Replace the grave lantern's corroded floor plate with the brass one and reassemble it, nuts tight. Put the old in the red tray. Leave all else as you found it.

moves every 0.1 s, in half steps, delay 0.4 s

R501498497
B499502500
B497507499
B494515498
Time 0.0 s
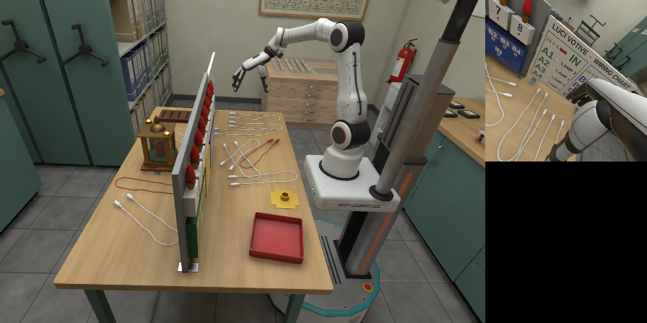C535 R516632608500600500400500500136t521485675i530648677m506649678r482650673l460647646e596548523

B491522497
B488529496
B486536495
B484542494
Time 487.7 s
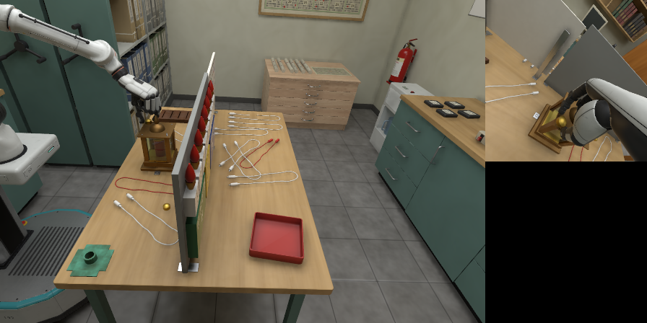C535 R404639523501600491600499500009t506544677i538586678m509563599r486559589l469558580e276542497

Ri495494498
Rt510505499i495494497
Rt511505499i494494497
Rt512506498i493494497
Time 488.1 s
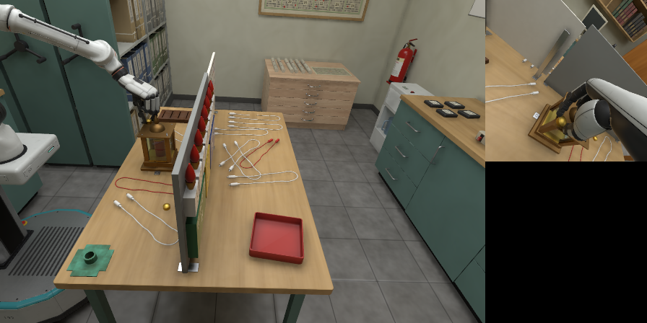C535 R404639523501600491600499500000t505552677i538579678m509563599r486559589l469558580e276542497

Rt513506498i492493497
Rt513508497i493492496
Rt513509497i494491496
Ri496490496
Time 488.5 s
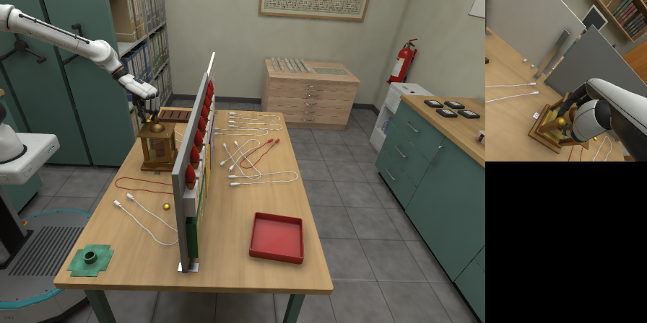C535 R404639523501600491600499500003t508549677i534582678m509563599r486559589l469558580e276542497

Rt505499500i497501500
Rt503496500i499503500
Rt502495500i500504500
Rt497497500i504503500
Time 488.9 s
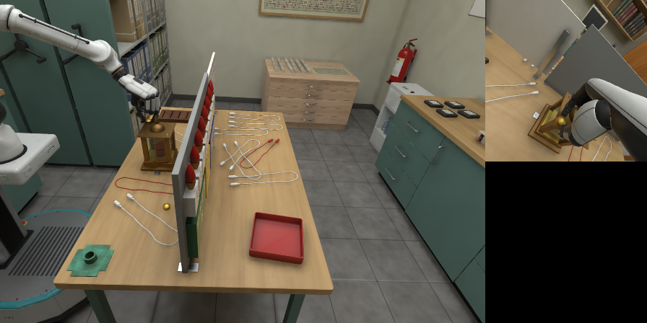C535 R404639523501600491600499500009t518545677i524587678m509563599r486559589l469558580e276542497

Rt489501500i510500500
Rt483506500i515495500
Rt484509500i514492500
Rt492509499i508491499
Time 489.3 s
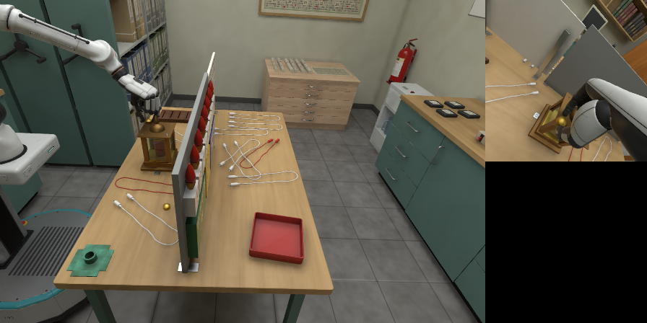C535 R404639523501600491600499500015t521540677i523590678m509563599r486559589l469558580e276542497

Rt502510499i500490498
Rt508511499i494489497
Rt509510499i494490497
Rt509506500i495493498
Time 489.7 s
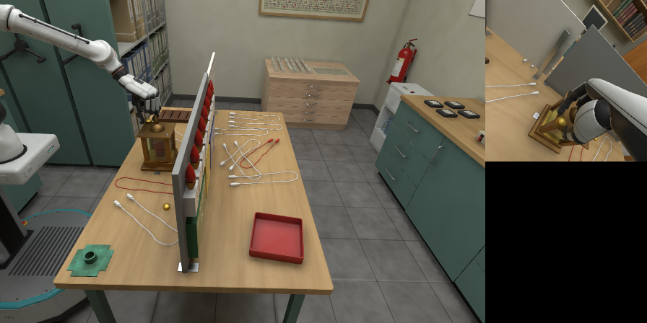C535 R404639523501600491600499500006t503546677i540585678m509563599r486559589l469558580e276542497

Rt510505500i495494498
Rt511505499i494494497
Rt512505498i494494497
Rt513506497i493494496
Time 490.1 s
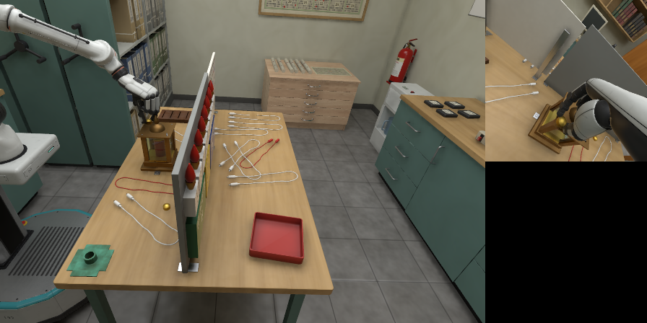C535 R404639523501600491600499500000t505552676i538579677m509563599r486559589l469558580e276542497

Rt514507497i493493496
Rt513508497i493491496
Rt512510498i495490497
hold
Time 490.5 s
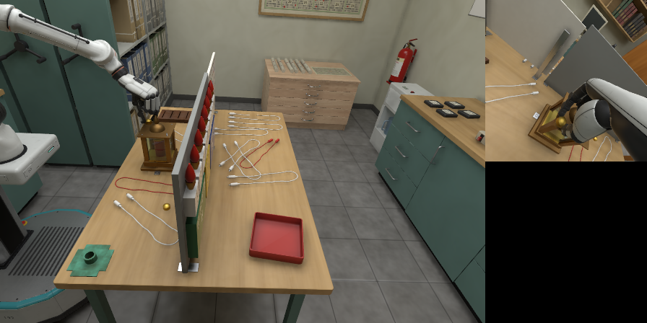C535 R404639523501600491600499500004t509548677i533583678m509563599r486559589l469558580e276542497

Rt503497500i499502500
Rt502495500i500505500
Rt499495500i502504500
Rt492499500i507502500
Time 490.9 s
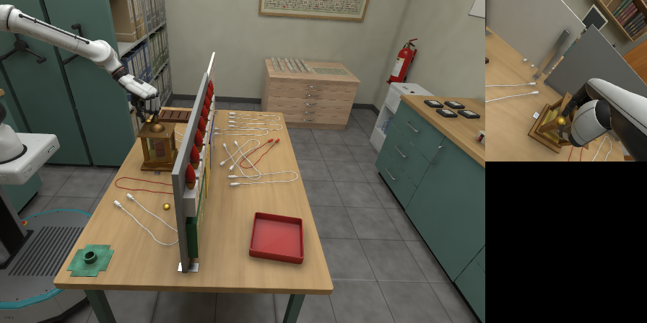C535 R404639523501600491600499500009t519544677i523587678m509563599r486559589l469558580e276542497

Rt485504500i513496500
Rt483508500i515492500
Rt489509500i511491500
Rt498509500i503491499
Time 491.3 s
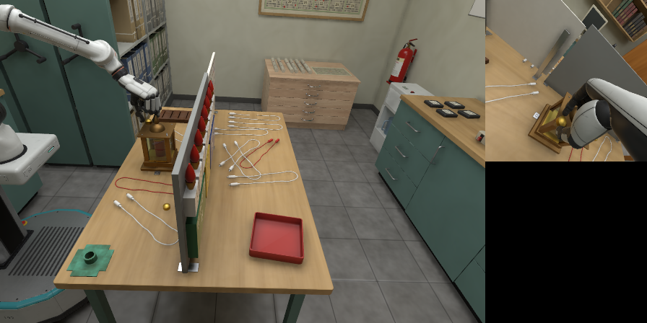C535 R404639523501600491600499500016t521540677i524591678m509563599r486559589l469558580e276542497

Rt506511499i496490497
Rt509511499i494489497
Rt510507500i495493498
hold
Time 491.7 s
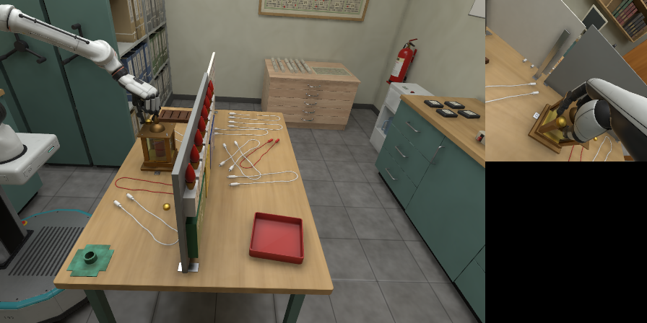C535 R404639523501600491600499500004t503548677i541583678m509563599r486559589l469558580e276542497

Rt511505499i495494497
Rt512506498i494494497
Rt512506497i492494496
Rt513507497i492493496
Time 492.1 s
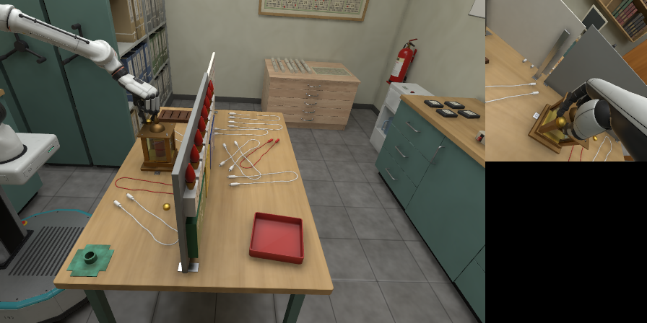C535 R404639523501600491600499500000t506551677i538580678m509563599r486559589l469558580e276542497

Rt513508497i493492496
Rt512510497i494491497
Rt510511497
Rt504499500i497501500
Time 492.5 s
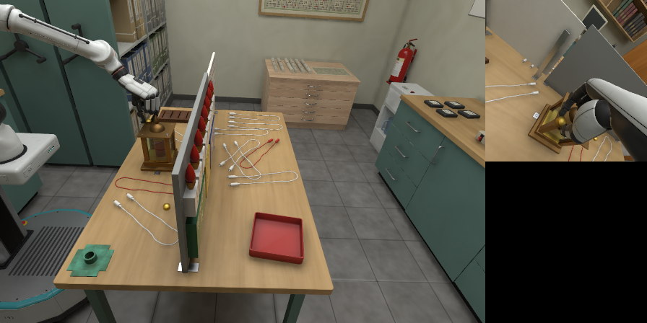C535 R404639523501600491600499500005t511547677i531584678m509563599r486559589l469558580e276542497

Rt503495500i499504500
Rt502495500i500504500
Rt496497500i505503500
Rt488502500i512499500
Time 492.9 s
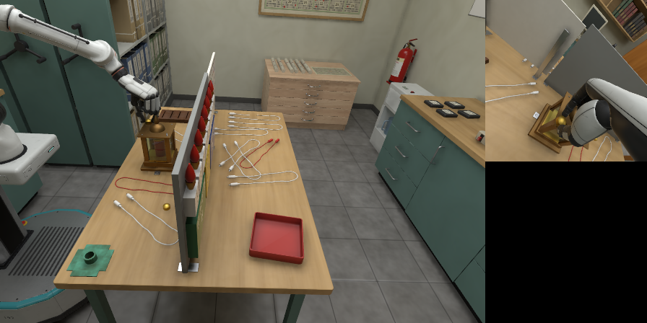C535 R404639523501600491600499500009t519544677i523587678m509563599r486559589l469558580e276542497

Rt483507500i516494500
Rt485509500i514491500
Rt494509500i506491499
Rt503510499i498490498
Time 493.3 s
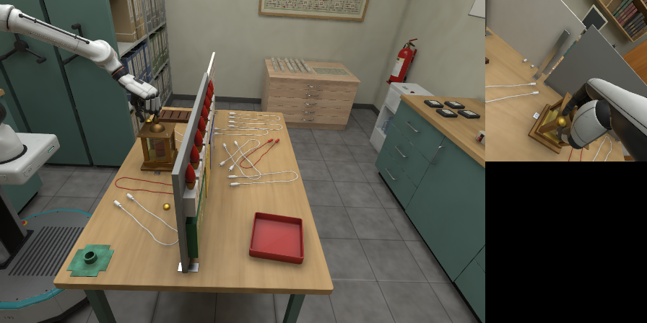C535 R404639523501600491600499500016t518539677i525591678m509563599r486559589l469558580e276542497

Rt509512499i494489497
Rt510507500i494492498
hold
Rt510505499i495494497
